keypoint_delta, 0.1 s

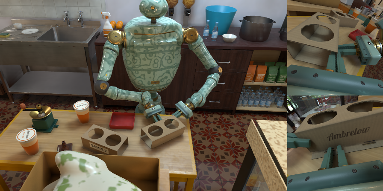R 106 919 1016, 47 45 -76, -85 0 -53, 14. L 172 883 1031, -82 36 -45, -51 -11 85, 2. Base. Camera 936, 0 57 82, 100 0 0

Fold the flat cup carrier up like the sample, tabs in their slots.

R500506499497506502497506502 L499501502506503489502499497 B500500500
